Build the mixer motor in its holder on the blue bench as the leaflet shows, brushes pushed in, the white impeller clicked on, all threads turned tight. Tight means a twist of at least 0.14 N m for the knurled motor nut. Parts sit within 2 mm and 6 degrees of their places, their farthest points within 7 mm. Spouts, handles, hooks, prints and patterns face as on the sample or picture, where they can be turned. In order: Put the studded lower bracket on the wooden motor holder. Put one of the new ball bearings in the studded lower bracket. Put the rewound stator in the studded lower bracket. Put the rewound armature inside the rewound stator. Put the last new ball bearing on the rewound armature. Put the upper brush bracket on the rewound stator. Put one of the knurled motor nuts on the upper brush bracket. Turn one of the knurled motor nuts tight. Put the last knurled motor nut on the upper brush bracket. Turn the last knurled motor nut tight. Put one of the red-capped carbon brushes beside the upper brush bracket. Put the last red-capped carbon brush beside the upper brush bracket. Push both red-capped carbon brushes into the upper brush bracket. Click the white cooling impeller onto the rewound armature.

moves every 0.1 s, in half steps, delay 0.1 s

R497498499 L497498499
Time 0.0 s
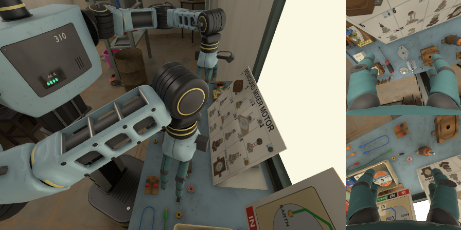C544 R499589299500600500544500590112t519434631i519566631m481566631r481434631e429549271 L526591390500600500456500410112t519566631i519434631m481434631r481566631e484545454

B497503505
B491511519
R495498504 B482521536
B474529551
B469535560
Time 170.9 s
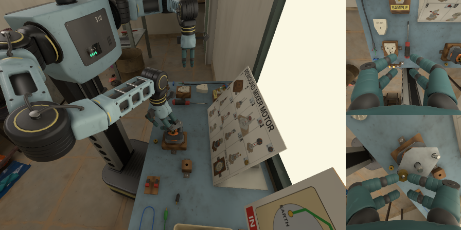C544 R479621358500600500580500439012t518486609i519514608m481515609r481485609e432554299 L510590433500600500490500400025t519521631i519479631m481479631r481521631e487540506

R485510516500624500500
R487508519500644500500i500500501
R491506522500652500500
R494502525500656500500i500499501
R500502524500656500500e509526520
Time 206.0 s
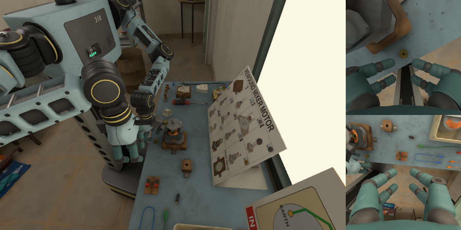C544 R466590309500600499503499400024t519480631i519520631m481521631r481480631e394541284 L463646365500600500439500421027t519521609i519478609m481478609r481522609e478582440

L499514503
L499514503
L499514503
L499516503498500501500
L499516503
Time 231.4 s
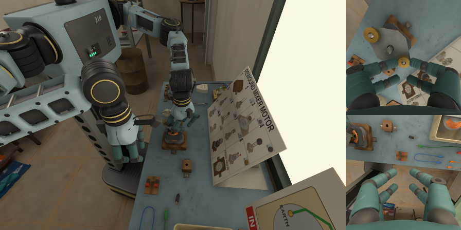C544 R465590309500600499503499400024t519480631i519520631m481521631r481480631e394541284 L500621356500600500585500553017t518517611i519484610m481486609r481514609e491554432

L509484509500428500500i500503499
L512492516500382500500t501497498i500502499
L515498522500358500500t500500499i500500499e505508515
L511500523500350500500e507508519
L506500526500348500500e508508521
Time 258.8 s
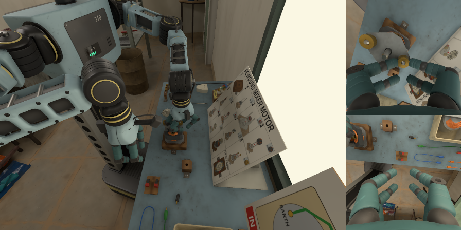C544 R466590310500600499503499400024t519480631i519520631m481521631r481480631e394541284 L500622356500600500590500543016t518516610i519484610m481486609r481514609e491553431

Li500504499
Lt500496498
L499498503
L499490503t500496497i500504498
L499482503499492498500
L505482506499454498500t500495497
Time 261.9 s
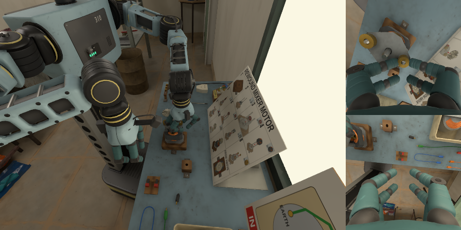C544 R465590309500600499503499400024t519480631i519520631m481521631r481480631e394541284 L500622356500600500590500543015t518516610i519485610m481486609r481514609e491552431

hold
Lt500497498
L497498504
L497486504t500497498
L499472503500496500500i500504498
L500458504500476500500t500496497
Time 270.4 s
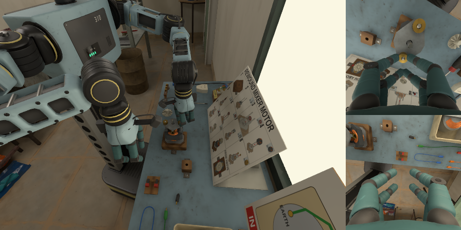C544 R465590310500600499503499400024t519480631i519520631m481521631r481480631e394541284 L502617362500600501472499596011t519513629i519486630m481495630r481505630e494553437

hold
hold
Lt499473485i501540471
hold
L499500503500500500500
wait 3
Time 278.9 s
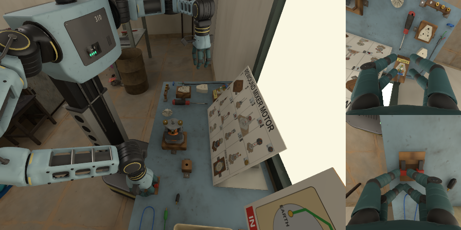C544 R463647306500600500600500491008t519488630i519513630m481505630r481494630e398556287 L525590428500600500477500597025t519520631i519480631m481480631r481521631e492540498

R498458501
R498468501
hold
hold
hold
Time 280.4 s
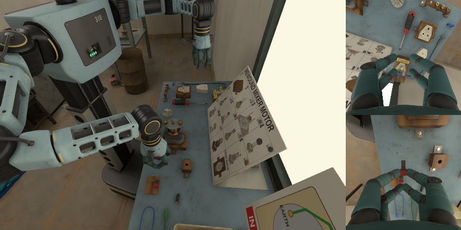C544 R477629326500600500600500491008t519488630i519512630m481505630r481494630e410556289 L525590428500600500477500597025t519520631i519480631m481480631r481521631e492540498

R558456590
R546474573500500500500
R534494553
R519502531
hold
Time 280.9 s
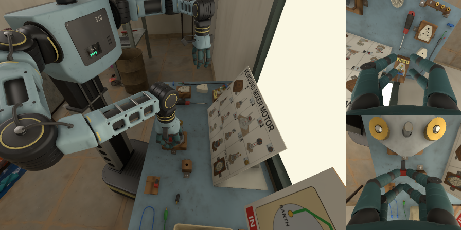C544 R487624341499600500600501491008t519488630i519512630m481505630r481494630e425558296 L525590428500600500477500597025t519520631i519480631m481480631r481521631e492540498

hold
R498500501
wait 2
R497500504
R496502506
R498502510
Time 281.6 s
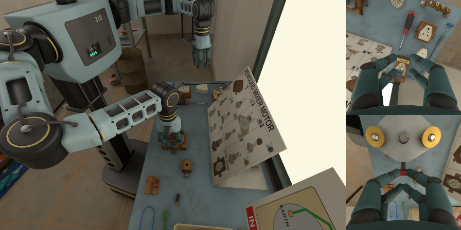C544 R488624342500600500600500491008t519488630i519512630m481505630r481494630e427559297 L525590428500600500477500597025t519520631i519480631m481480631r481521631e492540498

R498500510
Rt500512495i500478489
hold
hold
hold
R497500504
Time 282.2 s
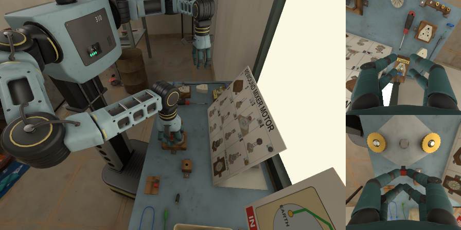C544 R488624344500600500600500491008t519488630i519512630m481505630r481494630e428559298 L525590428500600500477500597025t519520631i519480631m481480631r481521631e492540498

R498500505502502499500
R499500507
R499498507
hold
hold
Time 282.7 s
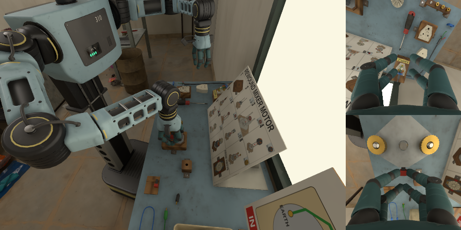C544 R488624344500600500600500490008t519488630i519512630m481505630r481494630e428559298 L525590428500600500477500597025t519520631i519480631m481480631r481521631e492540498

hold
Rt500509496i500483492m500484492r500515492
Rt500503499i500494498m500495498r500505498
Rt500499500i500501500m500501500r500499500
Rt500497500i500503500m500503500r500497500
Rt500495500i500505500m500505500r500495500
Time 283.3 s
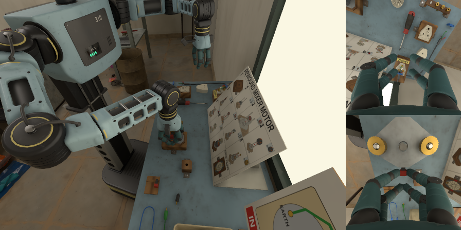C544 R488624345500600501600500490010t518487630i519513631m481506631r481493631e428559298 L525590428500600500477500597025t519520631i519480631m481480631r481521631e492540498

hold
Rt500499500i500502500m500505500r500495500
Ri500499500m500507500r500494500
R497498499t500500501i500499500m500507500r500494500
R497484499
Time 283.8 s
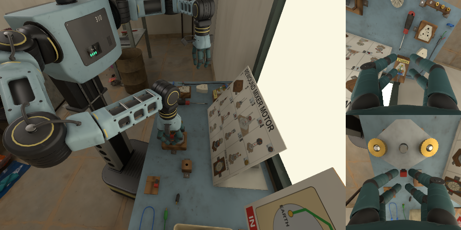C544 R488624345500600501600500490017t518483630i519517631m481513631r481486631e428559298 L525590428500600500477500597025t519520631i519480631m481480631r481521631e492540498

R497468499i500501500
R497446499
R497432499
R497432499
R497440499
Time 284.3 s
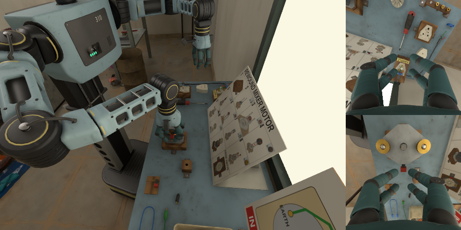C544 R488617345500600500600500490019t518483631i519518631m481517631r481483631e428557297 L525590428500600500477500597025t519520631i519480631m481480631r481521631e492540498

R497462499500502500500
hold
hold
R498496501
hold
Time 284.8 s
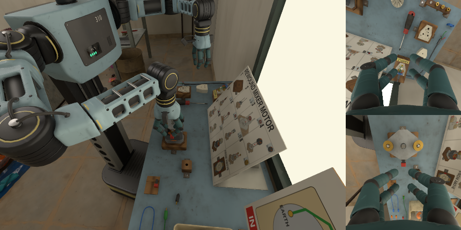C544 R488610345500600501599500490019t518483631i519518631m481517631r481483631e428554296 L525590428500600500477500597025t519520631i519480631m481480631r481521631e492540498

hold
R491510486t500501499m500499500
R485524469i500499500r500501500
R473542444500498500500
R466558423
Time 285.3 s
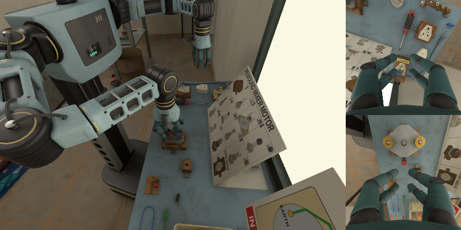C544 R487612342500600501599500490018t518483631i519517631m481517631r481483631e427554295 L525590429500600500477500597025t519520631i519480631m481480631r481521631e492540498

R459570409
R455576400
R455578395m500501500
R455578395498498501500
R455576400
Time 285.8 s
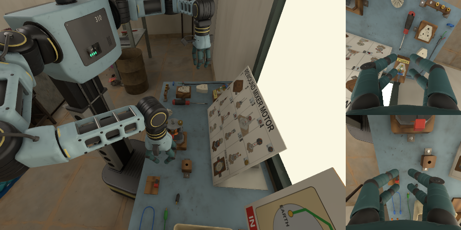C544 R479626324500600501600500490017t518484630i519517631m481517631r481483631e413555290 L524590428500600500477500597025t519520631i519480631m481480631r481521631e492540498

R456574403
R463562418
R471546439499498498500
R482528462
hold
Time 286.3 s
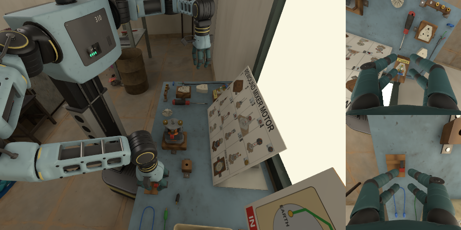C544 R472639307500600501600500492017t518484630i519517631m481517631r481484631e404556287 L524590428500600500477500597025t519520631i519480631m481480631r481521631e492540498

hold
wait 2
R498500501
R496504502
R496508502
R498512501
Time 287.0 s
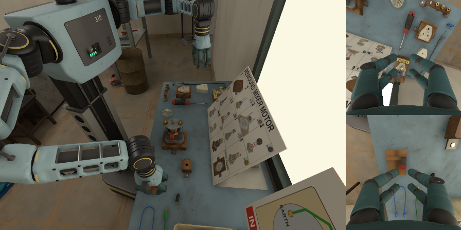C544 R472640305500600500600500492017t518484630i519517631m481517631r481484631e403556287 L525590428500600500477500597025t519520631i519480631m481480631r481521631e492540498

R498514501
R498514501498500501500
R498514501
R498514501
R498514501
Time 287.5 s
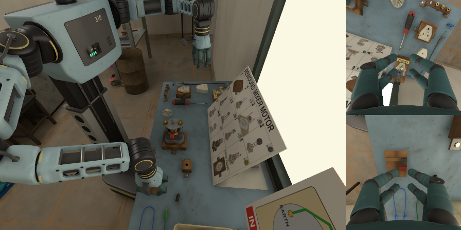C544 R471643305500600500600500492017t518484630i519517631m481517631r481484631e403557288 L525590428500600500477500597025t519520631i519480631m481480631r481521631e492540498

R498514501
R498514501
R498514501
R499514503
R499514503
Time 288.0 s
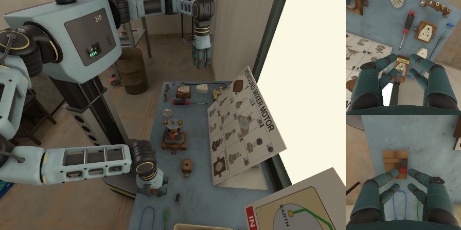C544 R471646305499600500600501492017t518484630i519517631m481517631r481484631e404558288 L525590428500600500477500597025t519520631i519480631m481480631r481521631e492540498

R498510501
hold
hold
hold
Rt500503500i500496500m500496500r500504500
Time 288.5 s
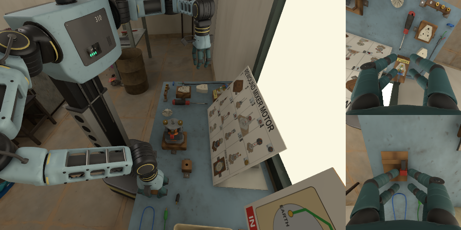C544 R471648305500600500600500492017t518484630i519517631m481517631r481484631e405559289 L525590428500600500477500597025t519520631i519480631m481480631r481521631e492540498

hold
Rm500496500r500504500
Rt500503500i500496500m500495500r500504500
Rt500499500i500501500r500504500
Rm500495500r500504500
Rt500498500m500495500r500504500
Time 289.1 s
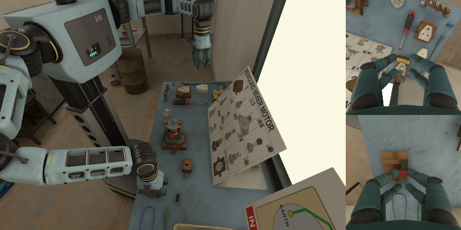C544 R471648305500600500600500492012t518486631i519514631m481511631r481489631e405559289 L525590428500600500477500597025t519520631i519480631m481480631r481521631e492540498

Rm500495500r500504500
Rm500495500r500504500
Rt500502500i500497499m500497499r500503499
Rt500508498i500488496m500489495r500511495
Rt500504501i500496501m500498500r500503500
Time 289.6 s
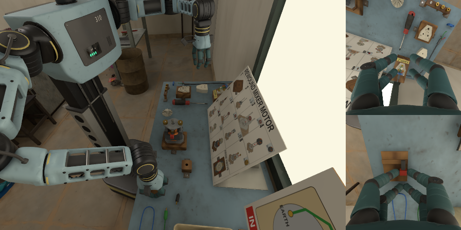C544 R471648305500600500600500492013t518485631i519514631m481506631r481493631e405559289 L525590428500600500477500597025t519520631i519480631m481480631r481521631e492540498

Rt500501500i500499500m500497499r500503499
Rt500506497i500490496m500488494r500511495
Rt500512494i500481491m500480489r500519489
Rt500513493i500479489m500478487r500522487
R498498501t500513494i500479489m500478487
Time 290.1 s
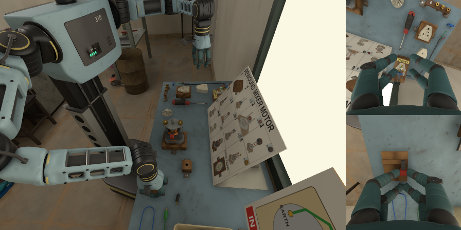C544 R471648305500600500600500492009t518487630i519513631m481505631r481494631e405559289 L525590428500600500477500597025t519520631i519480631m481480631r481521631e492540498

R499486503
R498472501
R498460501t500512495
R498456501
R499466503
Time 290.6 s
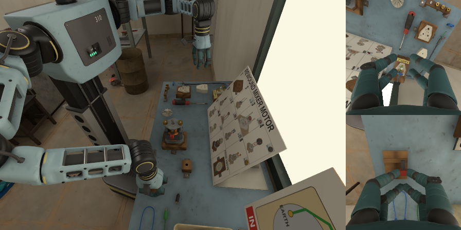C544 R471645305500600500600500492008t518488630i519512630m481505631r481494631e404558288 L525590428500600500477500597025t519520631i519480631m481480631r481521631e492540498

R498480501
R498490501
hold
hold
hold
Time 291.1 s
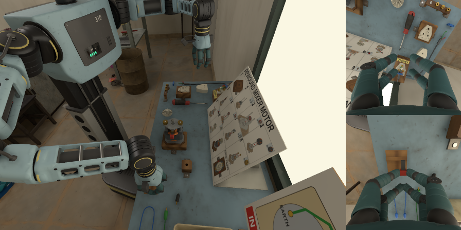C544 R471641305500600500600500492008t518488630i519512630m481505631r481494631e403556287 L525590428500600500477500597025t519520631i519480631m481480631r481521631e492540498

R501490517500518500500
R507478534500540500500
R514464558500568500500
R517452574500588500500
R521444585500602500500
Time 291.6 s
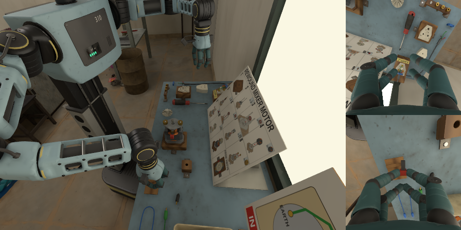C544 R473637311500600500595500469008t518488630i519512630m481505631r481494631e404557288 L524590428500600500477500597025t519520631i519480631m481480631r481521631e492540498

R521440592500608500500
R522440593500612500500e547508515
R522440593500612500500e552506517
R522440593500612500500
R522438593500612500500
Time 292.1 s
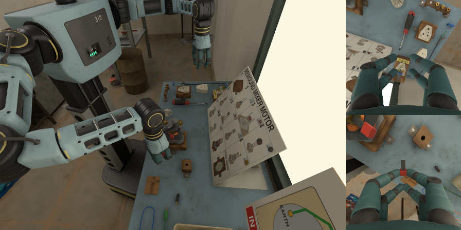C544 R478626329500600500550500413008t518488630i519512630m481505631r481494631e412558290 L525590428500600500477500597025t519520631i519480631m481480631r481521631e492540498

R522438593500614500500
R522438593499614498500
R520440594500614500500
R522440593500614500500
R522440593500612500500
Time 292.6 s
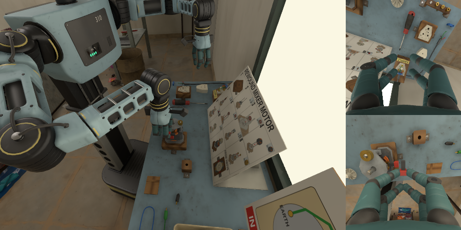C544 R482614347500600500475500403008t518488630i519512630m481505631r481494631e424560296 L525590428500600500477500597025t519520631i519480631m481480631r481521631e492540498

R521440592500612500500
R522440593500612500500e571492557
R520440594500614500500e575468555
R520444593500614500500e574450553
R519454591500612500500e568448554
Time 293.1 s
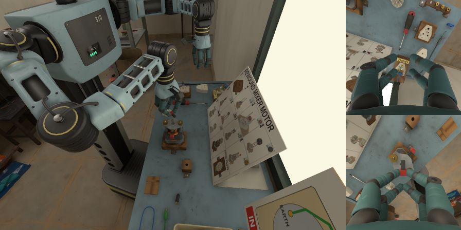C544 R488601368499600500411499455008t518488630i519512630m481505631r481494631e441558309 L525590428500600500477500597025t519520631i519480631m481480631r481521631e492540498

R519486582500602500500e555468556
R516522570500586500500e538498553
R509560547500560500500e518522538
R504584527501536497500i500478489e500540522
R501598511
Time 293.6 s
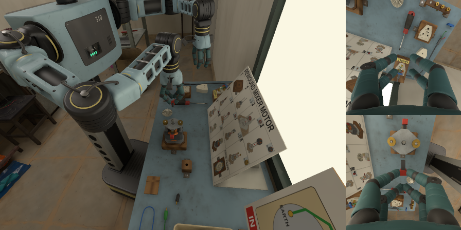C544 R491604380499600500400499505008t518488630i519512630m481505631r481494631e448556317 L525591429500600500477500597025t519520631i519480631m481480631r481521631e492540498

R497602504
R497596499
R497580499
R497554499
hold
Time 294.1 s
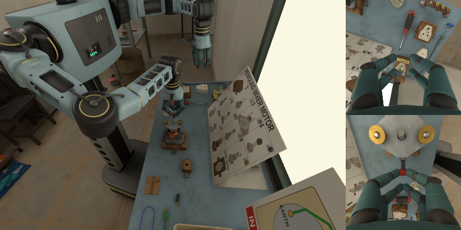C544 R491622381500600500400500510008t518488630i519512630m481505631r481494631e446564319 L525590429500600500477500597025t519520631i519480631m481480631r481521631e492540498

hold
R497502499500500500500
hold
hold
R497498495
R498498490
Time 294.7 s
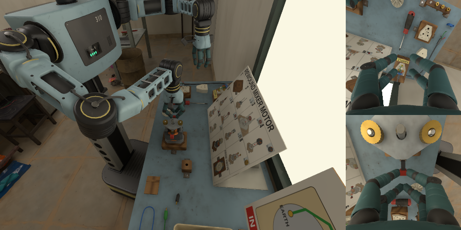C544 R491625381499600500400499510008t518488630i519512630m481505631r481494631e446565320 L525591429500600500477500597025t519520631i519480631m481480631r481521631e492540498

R497498488499498498500
R497498488
R498498490
R498498490
hold
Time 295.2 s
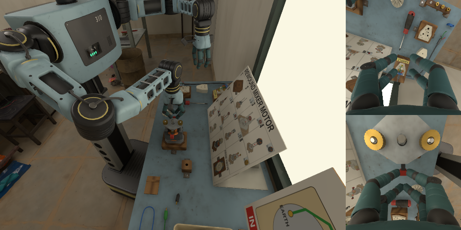C544 R491625379500600500400500509008t518488630i519512630m481505631r481494631e445565318 L525590429500600500477500597025t519520631i519480631m481480631r481521631e492540498

hold
Rt500511496i500478488
hold
hold
hold
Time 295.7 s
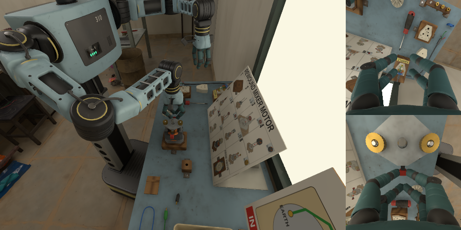C544 R491624379500600500400500509008t518487630i519511630m481505631r481494631e445565318 L525590429500600500477500597025t519520631i519480631m481480631r481521631e492540498

hold
R496500497
hold
hold
hold
R496498495
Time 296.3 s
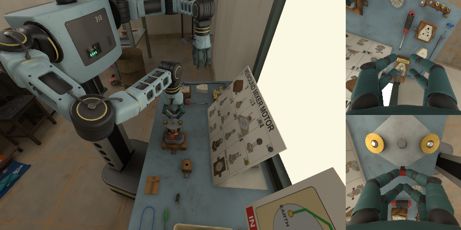C544 R491625378500600500400500509008t518487630i519511630m481505631r481494631e445565318 L525591429500600500477500597025t519520631i519480631m481480631r481521631e492540498

R497498493500502500500
hold
hold
hold
Rt500510496i500484492m500483491r500517491
